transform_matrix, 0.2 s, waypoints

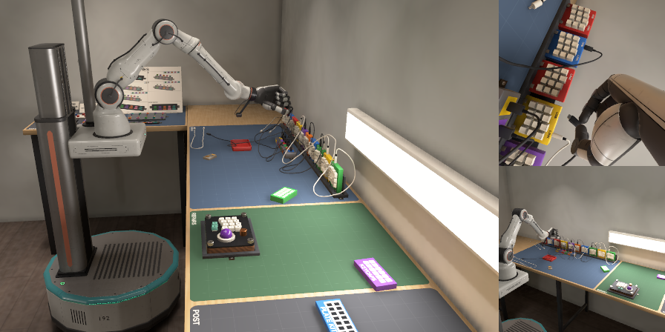R 883 101 160, 77 -53 -36, 58 81 5, 0, tips 25 54 155, 26 80 157, 9 64 89, -14 61 79, -32 59 72. Base. Camera 420 -1955 659, 12 93 -35, 99 -12 1
matrix: -0.265 0.580 0.771 0.883 0.250 0.813 -0.526 0.101 -0.931 0.053 -0.360 0.160; gripper: 0.000; thumb: 0.025 0.054 0.155; index: 0.026 0.080 0.157; middle: 0.009 0.064 0.089; ring: -0.014 0.061 0.079; little: -0.032 0.059 0.072
base: 0.000 0.000 0.000

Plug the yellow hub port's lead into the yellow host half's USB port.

matrix: -0.203 0.575 0.793 0.889 0.125 0.818 -0.561 0.102 -0.971 -0.015 -0.238 0.154; thumb: 0.026 0.064 0.150; index: 0.027 0.071 0.153; middle: 0.009 0.064 0.090; ring: -0.014 0.061 0.080; little: -0.031 0.059 0.072
